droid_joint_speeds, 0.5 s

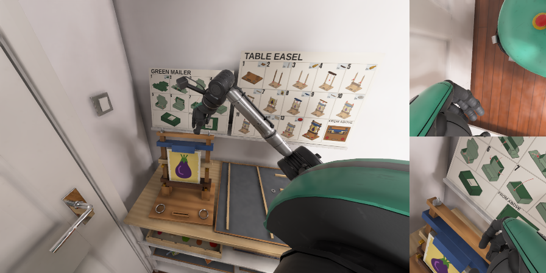R joints 39 53 -11 117 52 -101 58, 478 -293 1185, 4 28 -96, 91 -41 -8, 19, tips 17 23 106, 17 70 108, 7 44 74, -10 40 66, -21 39 60. L joints -12 9 5 33 -2 -25 -4, 4 360 482, -68 16 -72, -73 -9 67, 25, tips 15 -27 124, 21 -67 126, 4 -66 125, -12 -68 122, -27 -70 109. Torso joints 370. Base. Head -36 31. Camera 83 -53 1451, 68 -50 -53, -59 -81 1

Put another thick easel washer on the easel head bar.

[-1.45, -0.02, 1.30, 0.57, -0.03, 0.11, -0.38, 0.80, 0.000, 0.000, 0.000, 0.000, 0.000, 0.000, 0.000, 0.000, 0.000, 0.000, 0.000, 0.000, 0.000, 0.000, 0.000, 0.00, 0.00, 0.00, -0.01, 0.00, 0.00, 0.00, 0.74, 0.000, 0.000, 0.000, 0.000, 0.000, 0.000, 0.000, 0.000, 0.000, 0.000, 0.000, 0.000, 0.000, 0.000, 0.000, 0.001, 0.000, 0.000, 0.000, 0.00, 0.00]
